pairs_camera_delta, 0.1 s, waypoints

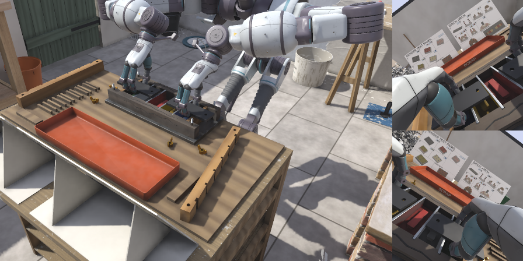R -222 -176 1334, -8 84 53, -57 40 -72, 49, tips 21 23 153, 30 92 154, 6 93 154. L -23 -85 1225, -9 83 55, 57 -40 71, 49, tips 21 -22 153, 30 -92 155, 6 -93 154. Base. Camera 1571, 4 -80 -60

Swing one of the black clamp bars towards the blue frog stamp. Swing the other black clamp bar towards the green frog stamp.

R: position x=+0 y=+0 z=-1 rotation rx=-0.1 ry=+0.0 rz=+0.0 grip=+2 thumb thumb_x=+0 thumb_y=-1 thumb_z=+0 index index_x=+0 index_y=+1 index_z=+0 middle middle_x=+0 middle_y=+1 middle_z=+0 | L: position x=+0 y=+0 z=+0 grip=+3 thumb thumb_x=+0 thumb_y=+2 thumb_z=-1 index index_x=+0 index_y=-1 index_z=+0 middle middle_x=+0 middle_y=-2 middle_z=+0 | base forward=+0 left=+0 turn_left=+0.0
